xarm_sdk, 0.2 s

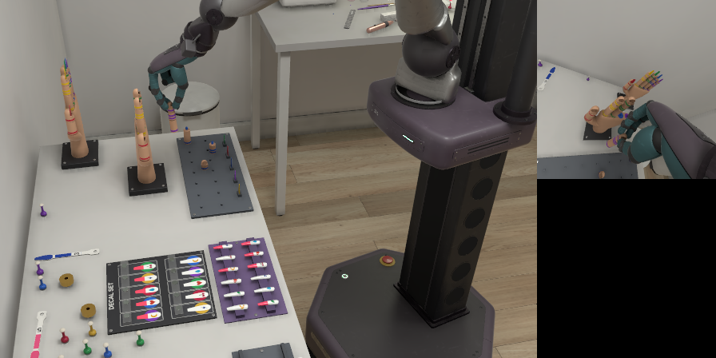R 573 -188 967, -1 1 -100, 76 -66 -1, 5, tips 16 36 124, 24 55 125, 6 57 125, -10 42 56, -22 42 51. Base. Camera 922 966 1629, -37 -72 -58, -90 44 1
arm.set_servo_cartesian([572.7, -188.4, 967.2, -179.2, 0.1, 49.1])
arm.set_gripper_position(49)
arm.move_thumb(15.7, 35.5, 123.7)
arm.move_index(24.3, 55.5, 125.4)
arm.move_middle(6.3, 56.5, 125.0)
arm.move_ring(-9.9, 42.0, 56.2)
arm.move_little(-21.9, 42.3, 50.9)
base.move(0.0, 0.0, 0.0)

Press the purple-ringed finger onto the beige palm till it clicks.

arm.set_servo_cartesian([599.4, -221.2, 1003.1, -179.5, -0.2, 60.1])
arm.set_gripper_position(0)
arm.move_thumb(16.0, 45.8, 120.7)
arm.move_index(22.8, 49.8, 123.4)
arm.move_middle(6.0, 51.3, 122.7)
arm.move_ring(-10.1, 42.1, 56.1)
arm.move_little(-21.4, 41.9, 51.0)
